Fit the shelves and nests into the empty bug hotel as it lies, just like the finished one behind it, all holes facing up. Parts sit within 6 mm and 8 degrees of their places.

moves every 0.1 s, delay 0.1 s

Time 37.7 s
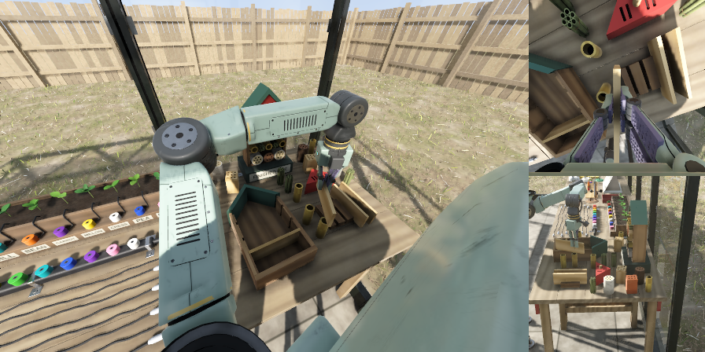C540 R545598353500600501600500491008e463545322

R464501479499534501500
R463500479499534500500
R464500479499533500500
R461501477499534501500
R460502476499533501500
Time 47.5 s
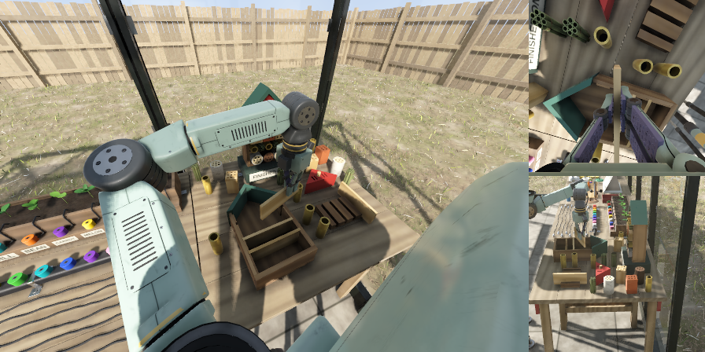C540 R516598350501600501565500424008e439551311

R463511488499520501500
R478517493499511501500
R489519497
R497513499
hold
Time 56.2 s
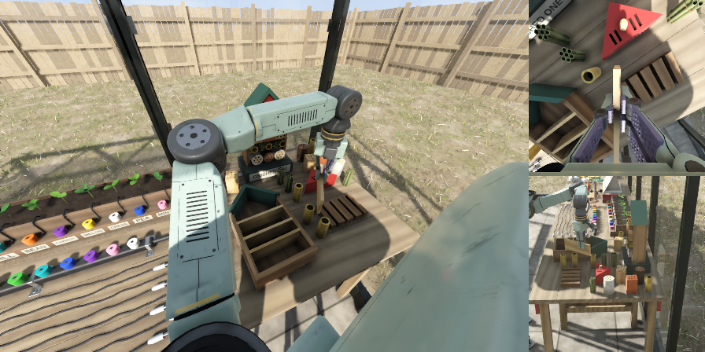C540 R548597365500600502598500479008e465547323

R439500488499535501500
R438501489499534501500
R440501489499531501500
R443501489499526500500
R453506491499520500500
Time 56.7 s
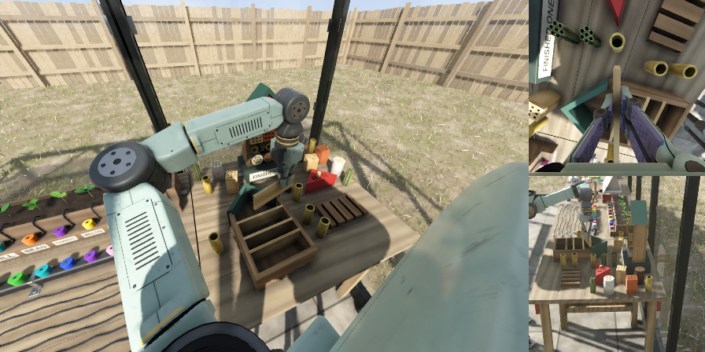C540 R512597358500600501561501421008e436553311

R471513495499511501500e480500481
R487514498499505501500e491492488
R495507499e497496495
hold
hold
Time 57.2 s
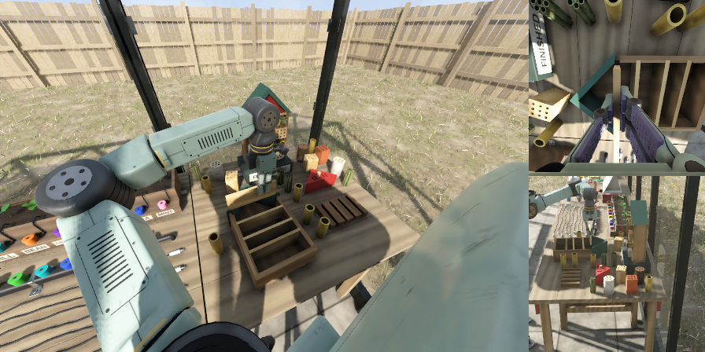C540 R498602355500600501544501410008e426555302

hold
R504507500500500501500
R506513501499500502500
R505511503499500503500
R503506503
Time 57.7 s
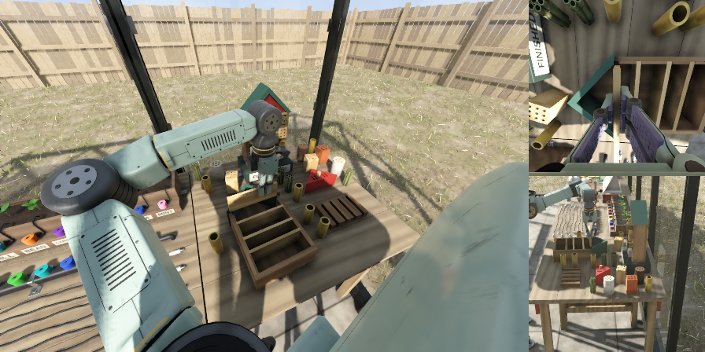C540 R499605355499600500544501410008e427555303

R501505502499500502500
R501506501
R502505501
R502503501
R500505501501500498500
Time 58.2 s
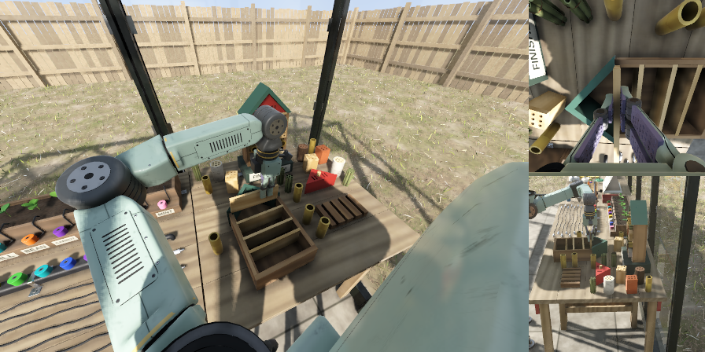C540 R500608356495600498544501410008e429556305

R499508500502500497500
R499506500
R500502500501500499500
hold
hold
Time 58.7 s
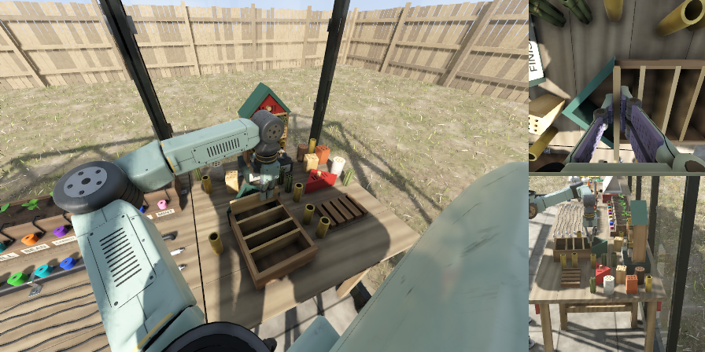C540 R500610356498600500544501410008e427558304

R500511500500500499500
R499522500
R499527500
R500524500
R500518500
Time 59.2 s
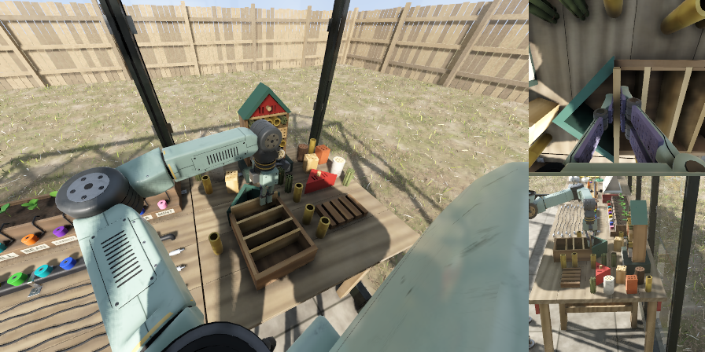C540 R500618356499600500544501410008e426562304

R500512500
hold
R500501500
hold
hold
R500500500500500500514
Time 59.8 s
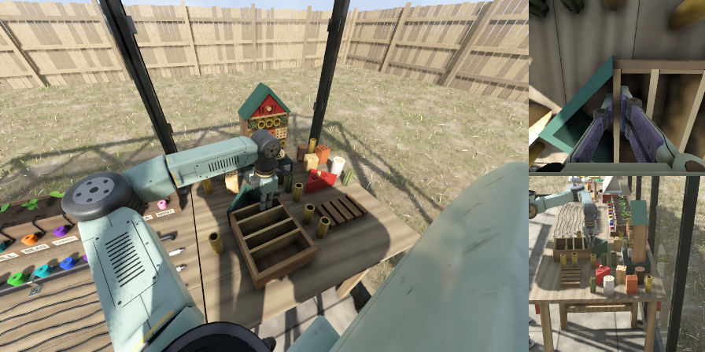C540 R500624356500600501544501410008e426564304

hold
hold
hold
hold
hold
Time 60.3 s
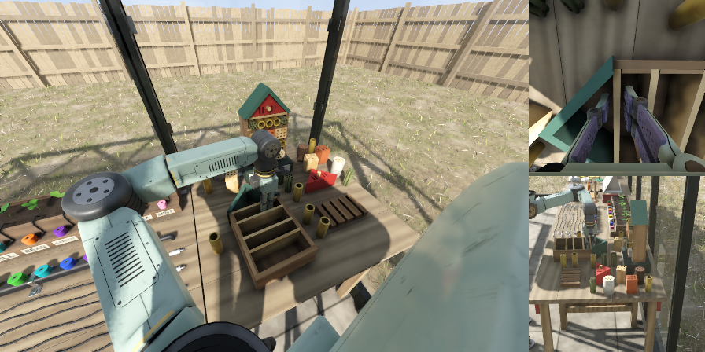C540 R500624356500600501544501410023e426564304

R500493500
R500480500
R500468501
R500460501
R504464510500507500500
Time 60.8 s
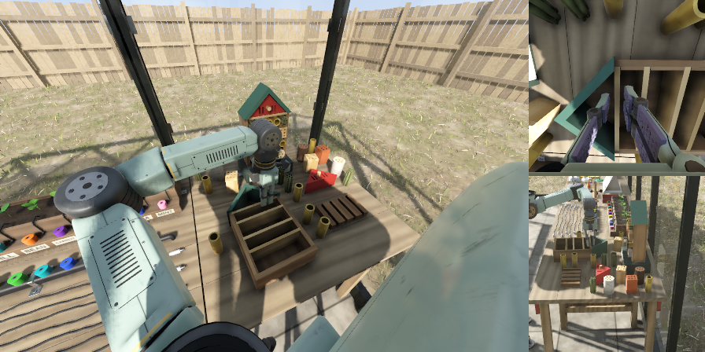C540 R500613357500600501544501410023e426560304

R511477525500521500500
R515490536500531500525
R515497539500534500500
R514500536500535501500
R514501534500536501500
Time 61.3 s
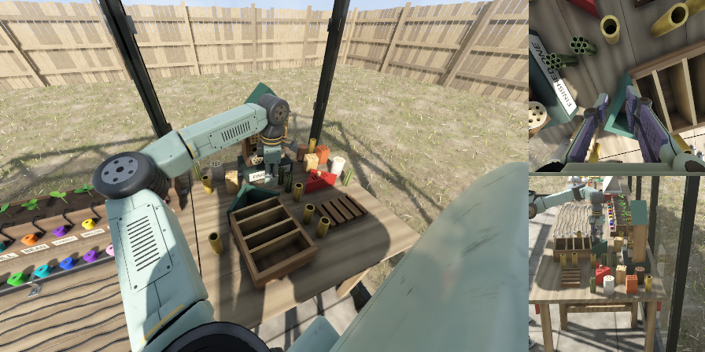C540 R506604372500600500499500400034e437558312

R513501533501536500500
R513501535501536500500
R514501536501535500500
R516501539501536500500
R514505536501530501500
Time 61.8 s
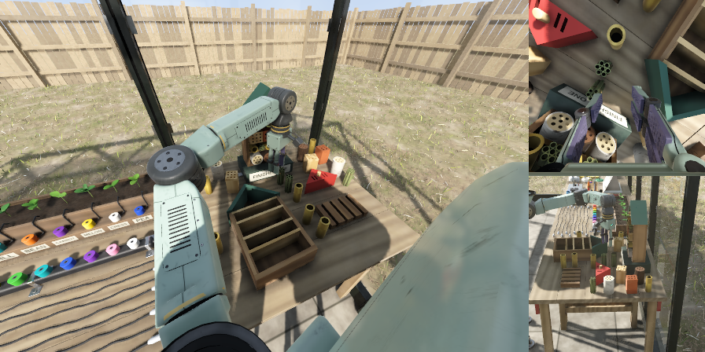C540 R513604391500600500437500423047e453561323

R511511528501521501500
R506512516501511500500
R502507507501504500500
hold
hold
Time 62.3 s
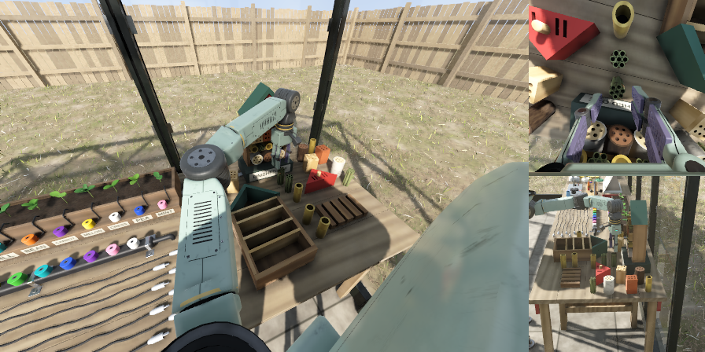C540 R517608401500600500418500443048e467563328

R499500500
R499505500
R500514499500498500500
R500520499
R500520499
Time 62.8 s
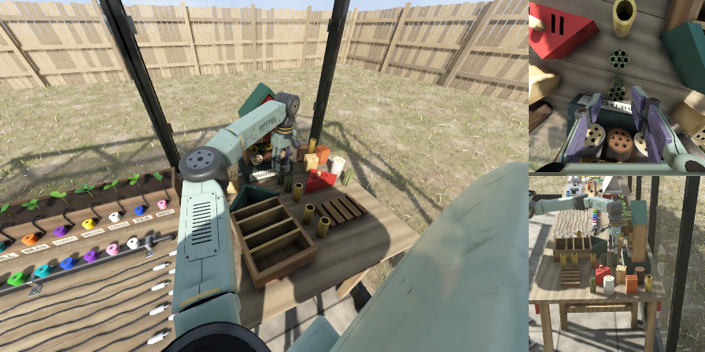C540 R517612401500600500419500442047e466564328

R500516499500500500480
R500508500
hold
hold
hold
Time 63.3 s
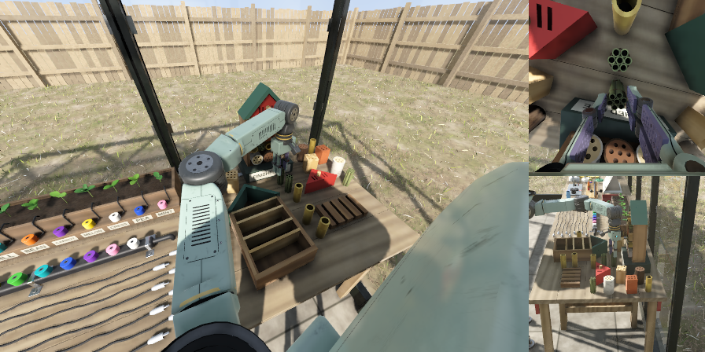C540 R517617401500600500419500442031e464568328

hold
hold
R500500500500500500495
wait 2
R500487500
R500472500
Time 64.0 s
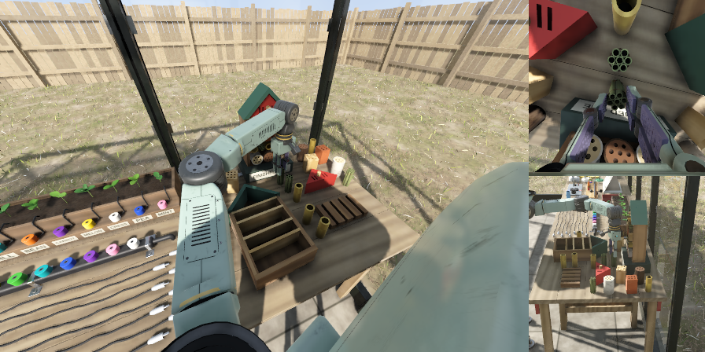C540 R517617401500600500419500442031e464568328

R499462497
R496460493500499500500
R492460487500498500500
R487463479500496500500
R479472467499491500500
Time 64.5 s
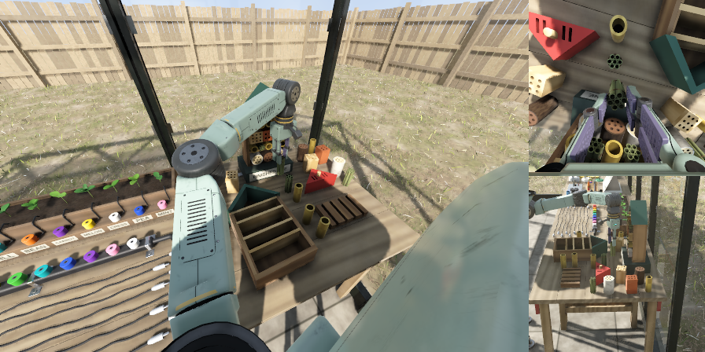C540 R515598398500600501420500440031e464558326

R471480457499485500500e454484476
R467489450499481500500e448483468
R467496448499480500500e450486464
R467500448498479500500
R466501447498479500500
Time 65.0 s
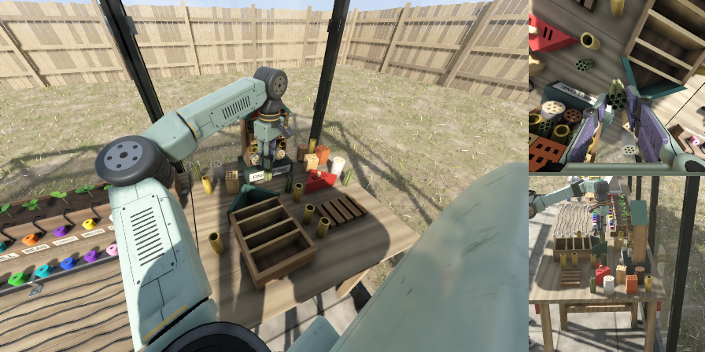C540 R501589374499600502439501421031e439549311

R465501446498479500500
R467501448498481500500
R472505455498485500500
R477511464499489500500
R485517477499493500500
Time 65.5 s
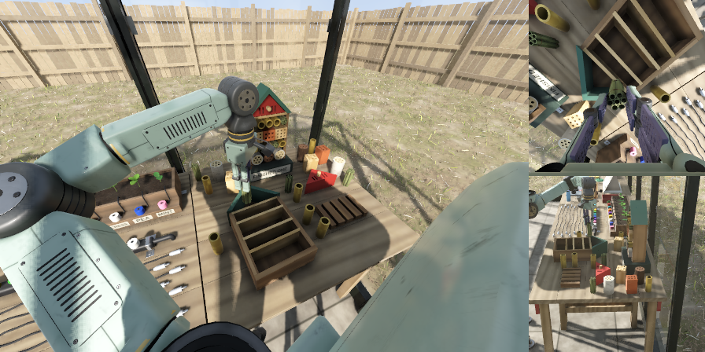C540 R483590347499600500470500404031e418547288

R493520490
R498514497
hold
hold
hold
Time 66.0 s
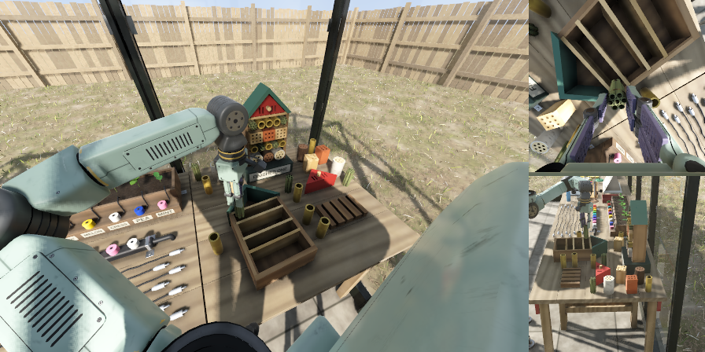C540 R479597340499600499476499403031e413551281

R500507501
R500515501
R500522501
R500525500
R499526499
